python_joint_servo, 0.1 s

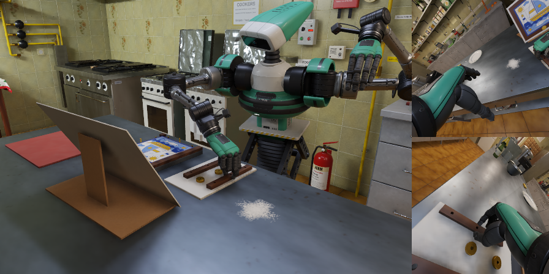R joints 96 23 -93 80 105 -49 -25, 546 67 26, 0 5 -100, 23 97 5, 7, tips 15 30 124, 16 61 125, 7 44 72, -9 40 64, -21 39 57. L joints 102 99 -46 126 96 -88 29, 379 366 307, 16 0 -99, -99 0 -16, 96, tips 15 12 123, 21 -106 124, 4 -106 125, -13 -107 122, -28 -104 102. Torso joints 218. Base. Camera 1333 482 468, -79 -51 -34, -54 84 -1
right.servo_j([1.680, 0.401, -1.615, 1.404, 1.825, -0.858, -0.444])
right.gripper.move(0.007)
right.move_thumb(0.015, 0.030, 0.124)
right.move_index(0.016, 0.061, 0.125)
right.move_middle(0.007, 0.044, 0.072)
right.move_ring(-0.009, 0.040, 0.064)
right.move_little(-0.021, 0.039, 0.057)
left.servo_j([1.778, 1.727, -0.797, 2.191, 1.670, -1.533, 0.507])
left.gripper.move(0.096)
left.move_thumb(0.015, 0.012, 0.123)
left.move_index(0.021, -0.106, 0.124)
left.move_middle(0.004, -0.106, 0.125)
left.move_ring(-0.013, -0.107, 0.122)
left.move_little(-0.028, -0.104, 0.102)
torso.move(0.218)
base.move(0.000, 0.000, 0.000)

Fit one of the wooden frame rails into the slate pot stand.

right.servo_j([1.707, 0.413, -1.592, 1.419, 1.834, -0.892, -0.429])
right.gripper.move(0.000)
right.move_thumb(0.016, 0.042, 0.120)
right.move_index(0.017, 0.050, 0.121)
right.move_middle(0.007, 0.044, 0.070)
right.move_ring(-0.010, 0.040, 0.061)
right.move_little(-0.020, 0.039, 0.055)
